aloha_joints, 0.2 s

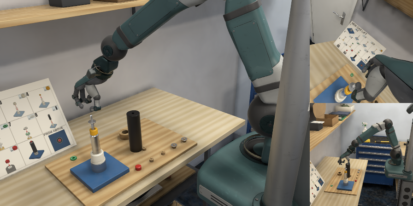R joints -26 15 111 19 15, 541 258 253, -7 14 -99, 97 23 -4, 21, tips 17 21 107, 17 72 108, 6 43 74. Torso joints 655. Base. Camera -250 625 665, 70 -57 -43, -65 -76 -5
[-0.449, 0.262, 1.931, 0.327, 0.268, 0.22, 0.017, 0.021, 0.107, 0.017, 0.072, 0.108, 0.006, 0.043, 0.074, 0.655, 0.000, 0.000, 0.000]

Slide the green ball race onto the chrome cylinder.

[-0.439, 0.403, 1.745, 0.390, 0.268, 0.23, 0.017, 0.021, 0.107, 0.016, 0.072, 0.108, 0.006, 0.043, 0.074, 0.655, 0.000, 0.000, 0.000]
